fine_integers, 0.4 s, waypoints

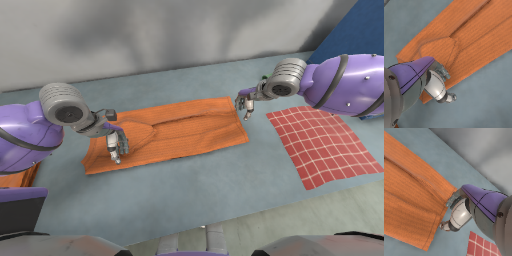R 444 -208 883, -25 -6 -97, 94 22 -25, 45, tips 15 16 124, 21 77 125, 4 77 125, -12 78 121. L 264 241 892, -64 -12 -76, -75 -12 66, 45, tips 15 -17 125, 21 -77 125, 4 -77 125, -12 -77 122. Base. Head 0 62. Camera 140 0 1322, 47 0 -88, 0 -100 0
44433,-20808,88278,-18413,-23290,3043,4546,1530,1637,12410,2091,7662,12510,358,7703,12484,-1227,7766,12115,26411,24110,89165,19292,-16298,-6012,4526,1521,-1675,12457,2070,-7704,12542,409,-7696,12541,-1222,-7674,12197,0,0,0,-5,10833

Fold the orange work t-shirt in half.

41793,-21800,88317,-13861,-26968,2586,4530,1517,1632,12415,2142,7651,12483,363,7749,12467,-1224,7773,12113,36299,16872,90832,17087,-21448,-5215,4530,1517,-1639,12409,2066,-7700,12544,431,-7761,12519,-1218,-7678,12194,-8,-19,5,1,10820
